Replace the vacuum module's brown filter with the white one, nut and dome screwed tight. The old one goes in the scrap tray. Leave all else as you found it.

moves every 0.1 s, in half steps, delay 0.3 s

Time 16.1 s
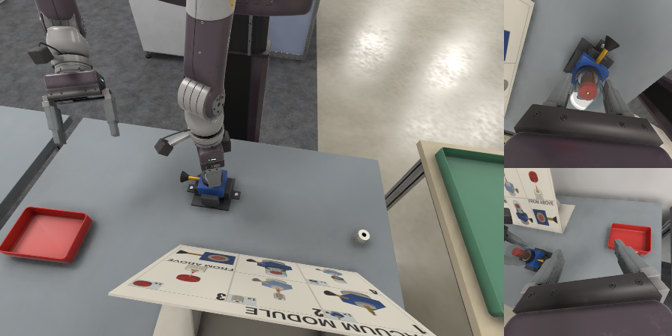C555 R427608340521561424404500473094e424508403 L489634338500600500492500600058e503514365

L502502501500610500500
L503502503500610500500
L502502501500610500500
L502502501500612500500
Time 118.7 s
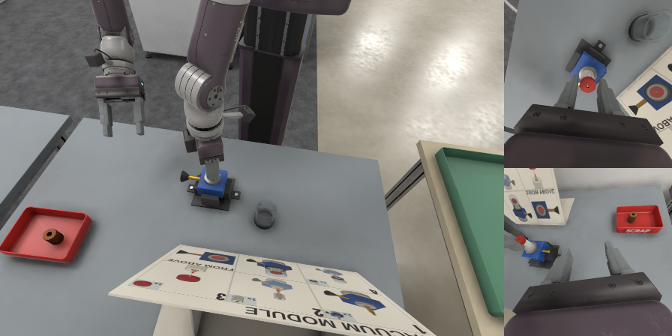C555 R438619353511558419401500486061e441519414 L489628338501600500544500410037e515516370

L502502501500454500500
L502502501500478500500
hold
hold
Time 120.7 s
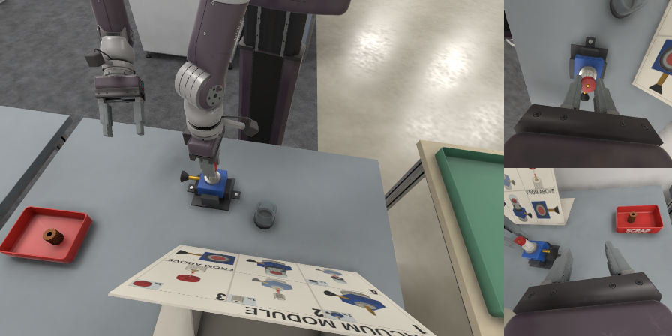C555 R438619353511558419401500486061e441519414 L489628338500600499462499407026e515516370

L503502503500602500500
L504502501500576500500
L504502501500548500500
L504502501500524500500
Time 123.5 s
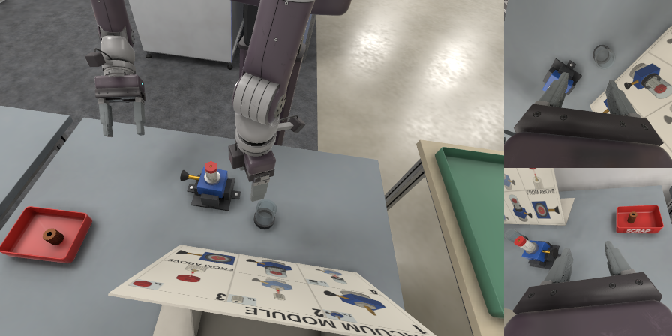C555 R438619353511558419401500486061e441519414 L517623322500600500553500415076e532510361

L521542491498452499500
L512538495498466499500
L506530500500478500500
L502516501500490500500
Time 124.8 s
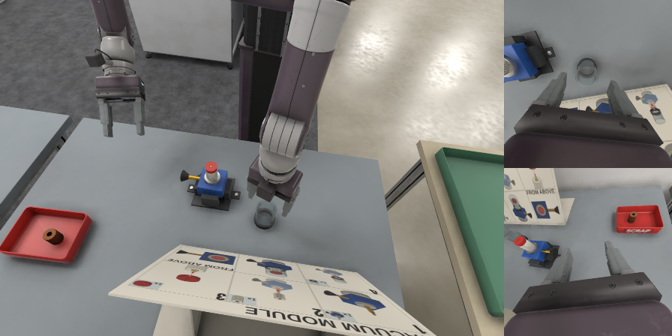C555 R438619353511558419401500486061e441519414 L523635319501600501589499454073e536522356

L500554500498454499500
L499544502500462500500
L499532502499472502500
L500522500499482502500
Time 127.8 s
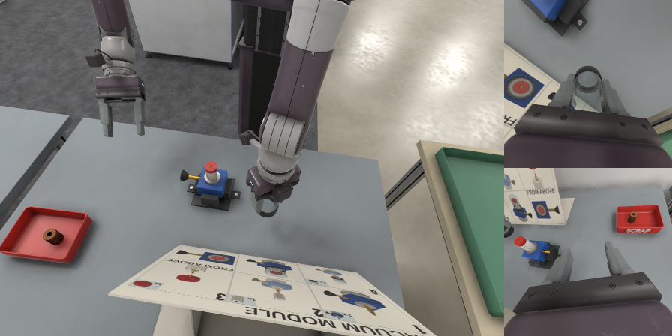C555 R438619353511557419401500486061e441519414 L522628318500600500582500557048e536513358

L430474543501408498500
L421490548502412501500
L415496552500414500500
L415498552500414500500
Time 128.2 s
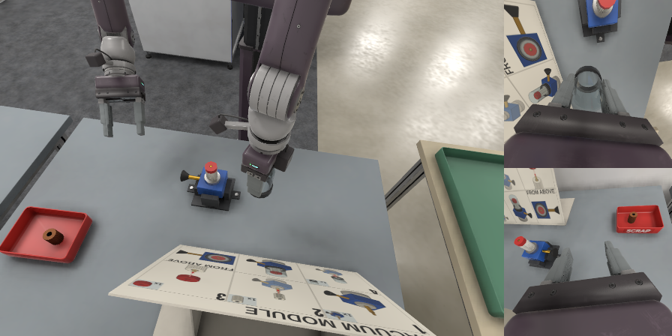C555 R438619353511558419401500486061e441519414 L511614325500600501522499598048e530504363

L426512545499424502500
L445534535500442503500
L466552521500464503500
L487556510499484502500
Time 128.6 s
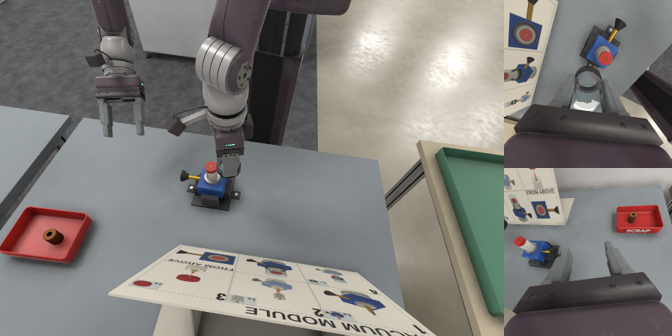C555 R438619353511558419401500486061e441519413 L495614334500600500467500594048e520504370

L499552502499496502500
L503544500
L504534501
L504524501
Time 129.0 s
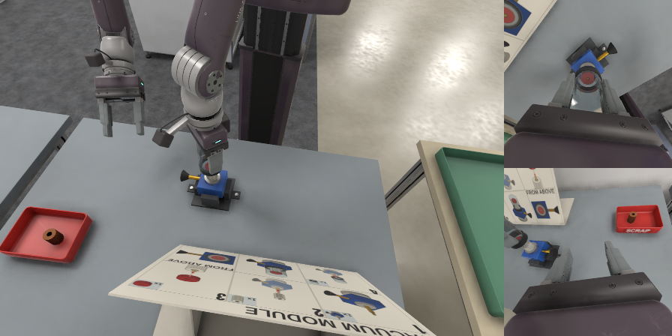C555 R438619353511558419401500486061e441519413 L488624338500600500447500585048e515513370

L503516503
hold
hold
hold
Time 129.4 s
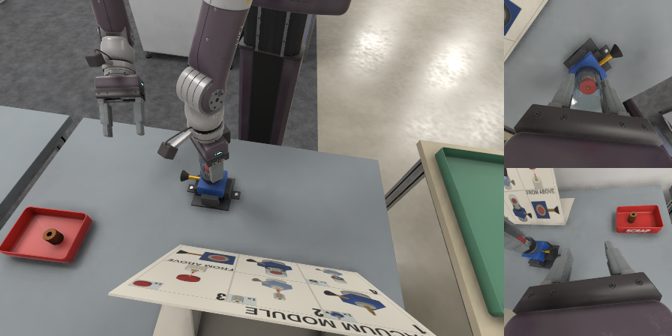C555 R438619353511558419401500486061e441519414 L489631338499600500447499585048e515518369

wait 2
L501504498
L501506498
L503510500
L502510501
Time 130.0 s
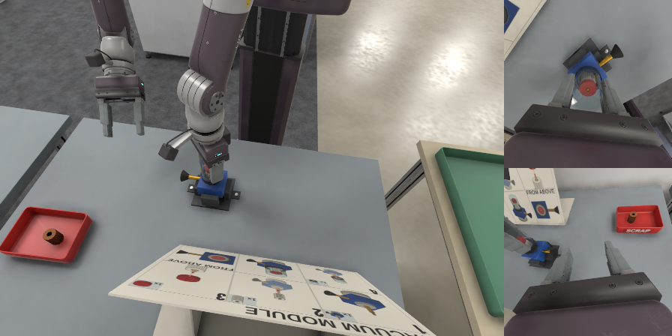C555 R438619353511558419401500486061e441519414 L489631337499600500447500585048e515519369

L502508501
L502508501
hold
hold
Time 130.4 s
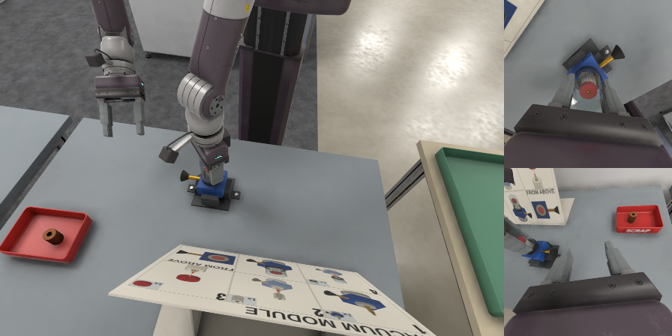C555 R438619353511558419401500486061e441519414 L489633337499600500447499585048e515520369

L503502500500544500500
L503502500500588500500
L503502500500608500500
L503502500500610500500
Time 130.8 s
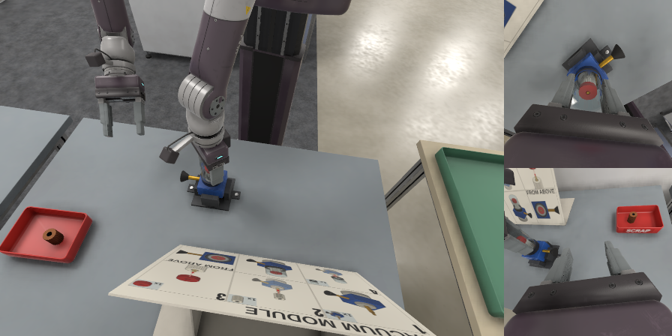C555 R438619353511558419401500486061e441519413 L489633338499600500457499590048e515520369

L501502498500608500500
L501502498500608500500
L501502498500608500500
L501502498500608500500
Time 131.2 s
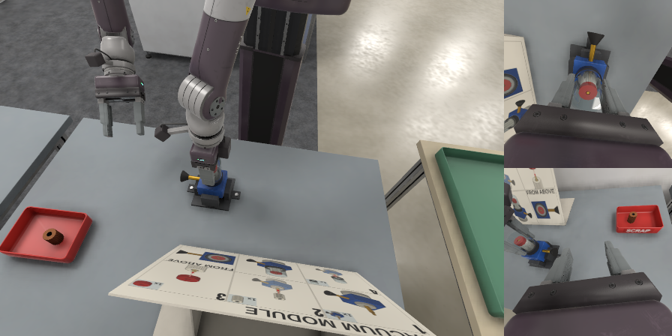C555 R438619353511558419401500486061e441519413 L489633338500600501544499590048e515521369

L501502498498610499500
L501502498497610500500
L501502498499610502500
L501502498500608500500
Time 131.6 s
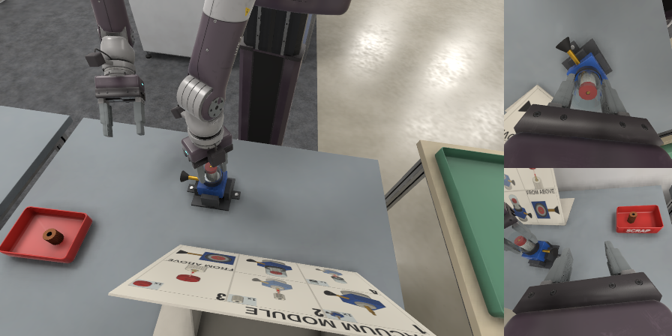C555 R438619353511558419401500486061e441519413 L489633338500600501595499531048e515521369

L501502498498608499500
L501502498498608499500
L501502498500608500500
L501502498499610502500
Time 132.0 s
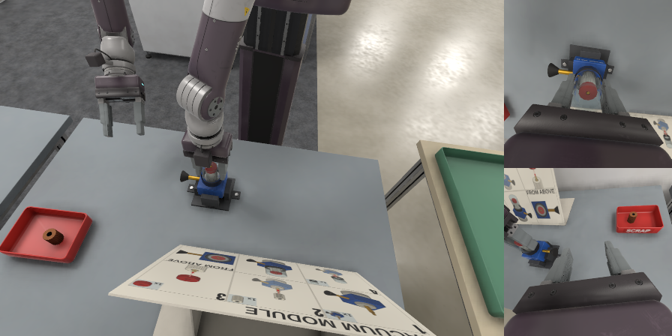C555 R438619353511558419401500486061e441519413 L489634338501600501593500463048e514521369

L501502498499610502500
L501502498500610500500
L501502498499608502500
L501502498499606502500
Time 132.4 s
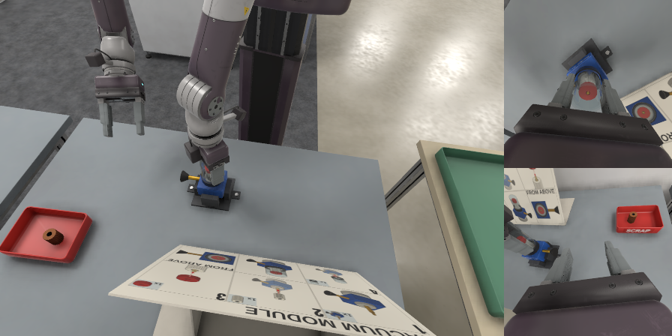C555 R438619353511558419401500486061e441519413 L489634338501600500538500407048e514521369

L501502498500608500500
L500502500499608502500
L500502500499606502500
L500502500500608500500
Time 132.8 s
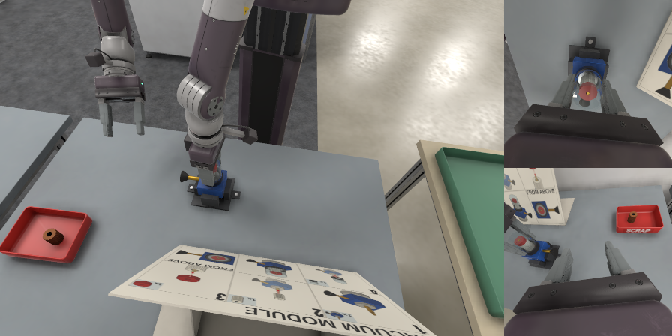C555 R438619353511557419401500486061e441519413 L489634337500600500451500413048e514521369

L500502500500608500500
L500502500500608500500
L503502500502608501500
L503502500502602501500
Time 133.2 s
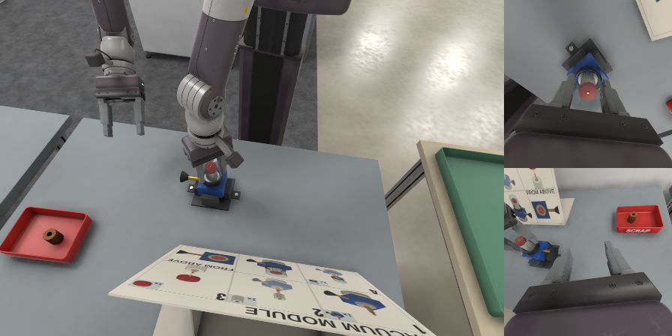C555 R438619353511558419401500486061e441519413 L489634337500600499403500475048e514521369

L502502501499576502500
L502502501499546502500
L503502500500522500500
hold
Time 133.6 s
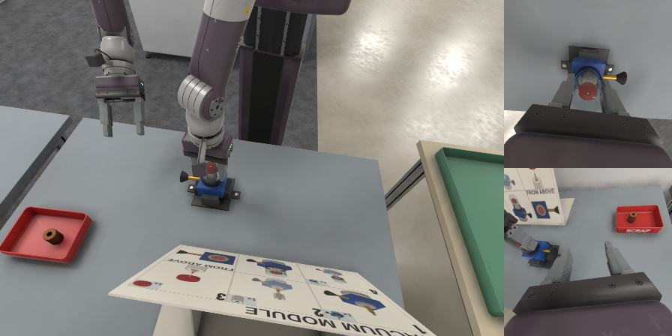C555 R438619353511558419401500486061e441519413 L489634337499600500406500534048e515521369

hold
L503502500500500500511
hold
hold
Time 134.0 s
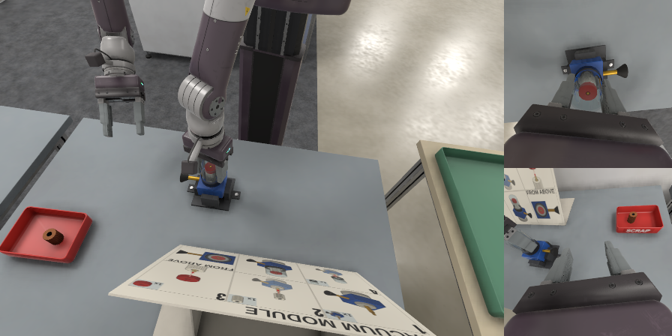C555 R438619353511557419401500486061e441519413 L489634337499600500410500544048e515521369

hold
L502502501500492500500
L502502501500454500500
L502500501500412500500
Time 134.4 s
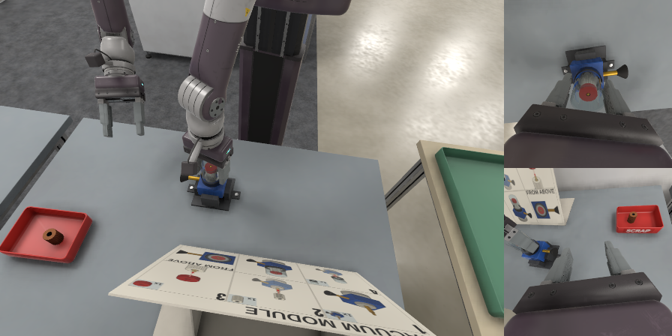C555 R438619353511558419401500486061e441519413 L489634337499600500410500544059e515521369

L502500501500392500500
L503502503500388500500
L503502503500388500500
L502500501500390500500
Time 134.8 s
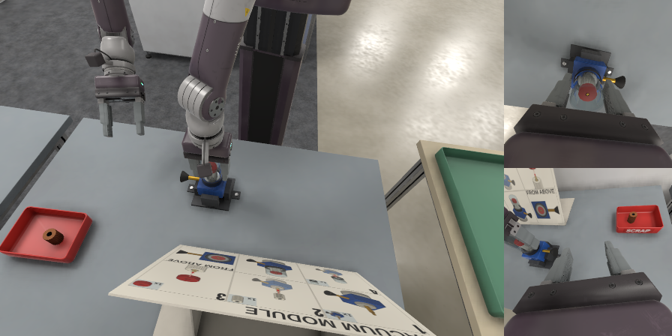C555 R438619353511558419401500486061e441519414 L489634337500600500402500481059e515521369

L502500501498388499500
L502502501498388499500
L502502501500390500500
L503502503500390500500
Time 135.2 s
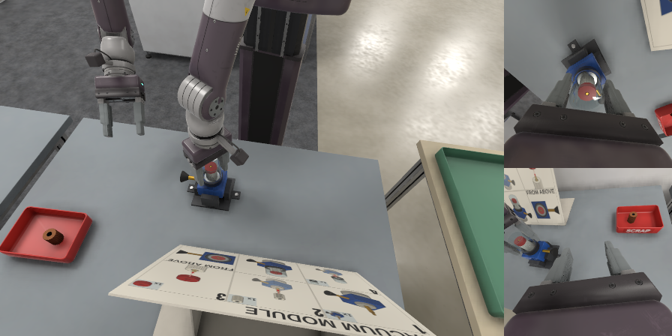C555 R438619353511558419401500486061e441519414 L489634337500600499439499421059e514521369

L504500501500388500500
L502500501500388500500
L502500501500390500500
L502502501500388500500
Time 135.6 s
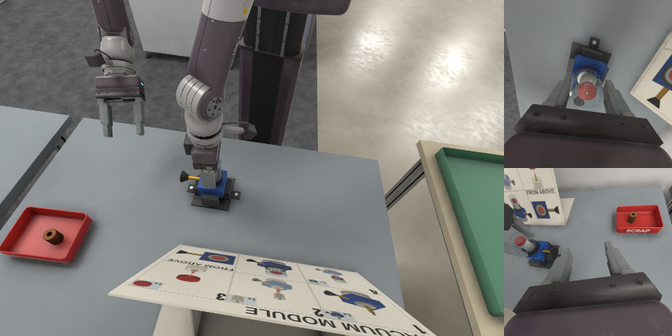C555 R438619353511558419401500486061e441519414 L489634337501600500527499404059e514521369

L502502501500388500500
L502502501500390500500
L503502503500390500500
L503500503499388502500
